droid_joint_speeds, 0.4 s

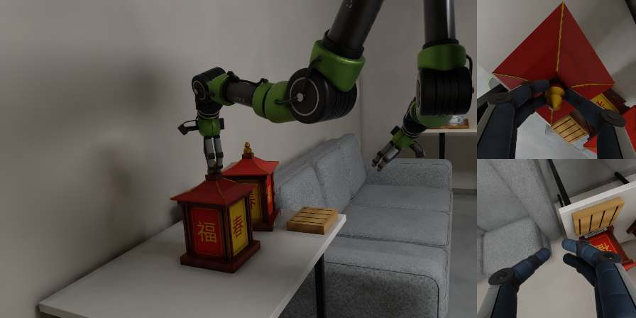R joints 80 -28 111 23 -40 -152, 248 -486 978, 65 -2 -76, 20 97 15, 16, tips 0 -17 145, 12 16 147, -12 16 147. L joints -23 24 78 16 -65 155, 622 -34 1064, 0 0 -100, 70 -72 0, 19, tips 0 18 145, 12 -18 146, -12 -18 147. Torso joints 841. Base. Camera 36 901 1299, 46 -86 -19, -89 -46 -8

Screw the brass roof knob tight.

[0.00, 0.00, 0.00, 0.00, 0.00, 0.00, 0.88, 0.000, 0.000, 0.000, 0.000, 0.000, 0.000, 0.000, 0.000, 0.000, 0.14, 0.38, -0.61, 0.79, -0.99, -2.01, 0.97, 0.000, 0.000, 0.000, 0.000, 0.000, 0.000, 0.000, 0.000, 0.000, 0.000, 0.000, 0.000, 0.000]
